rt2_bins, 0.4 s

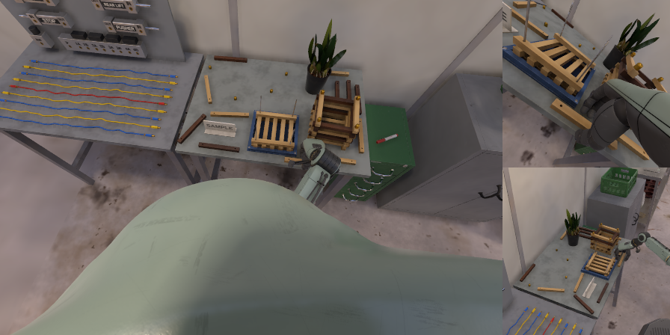R 493 -317 20, 1 0 -100, 95 -31 1, 36, tips 19 28 149, 31 83 150, 9 84 150, -14 48 76. Base. Camera 91 -12 878, 43 -8 -90, -19 -98 0

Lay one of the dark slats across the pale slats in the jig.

0 128 128 129 128 128 128 174 128 128 128 128 128 128 127 128 127 128 128 129 128 128 128
